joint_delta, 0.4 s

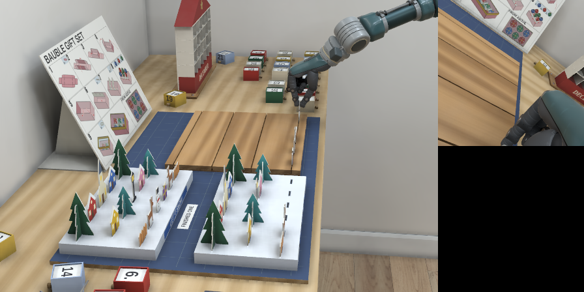R joints 73 94 -91 115 47 -41 56, 476 -427 72, 11 -2 -99, 97 -22 11, 0, tips 15 38 124, 17 51 125, 6 44 74, -10 40 66, -21 39 59. Torso joints 669. Base. Camera 498 1237 654, 11 -91 -39, -99 -11 -2

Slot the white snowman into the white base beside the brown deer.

R504504507505511493491500t501509497i502490496m500500495r500500496l501500496
